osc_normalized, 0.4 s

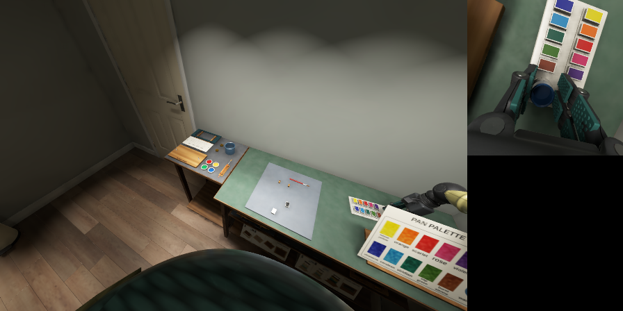R 775 -578 60, -1 28 -96, 100 3 0, 35. Camera 127 30 825, 67 27 -69, 38 -93 0

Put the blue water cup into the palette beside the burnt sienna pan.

[-0.002, -0.001, -0.041, 0.000, 0.000, 0.000, 0.48]
